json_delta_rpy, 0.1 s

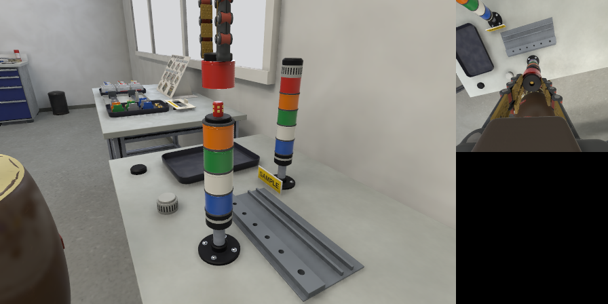R 417 -264 403, 0 1 -100, -56 -83 -1, 43. Camera 93 -549 405, 71 58 -39, 63 -77 1

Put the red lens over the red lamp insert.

{"arm": {"position": {"x": 0.7, "y": -0.7, "z": -1.5}, "grip": 0.26}}
